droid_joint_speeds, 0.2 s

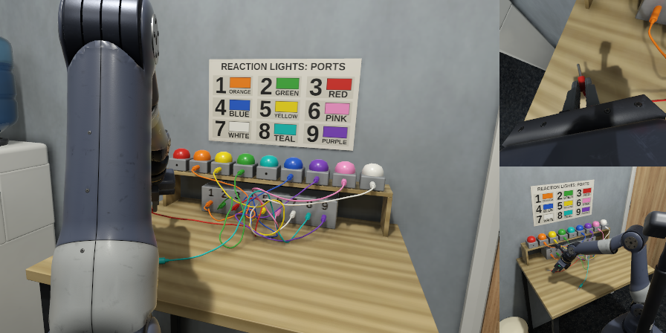R joints -26 23 91 11 32 -19, 533 255 897, 46 34 -82, 59 -80 0, 13. Torso joints 340. Base. Camera -175 -219 1175, 94 28 -20, 29 -96 3

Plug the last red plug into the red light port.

[-0.37, 0.02, -0.11, -1.62, 0.10, 2.59, 1.00, 0.000, 0.000, 0.000, 0.00]
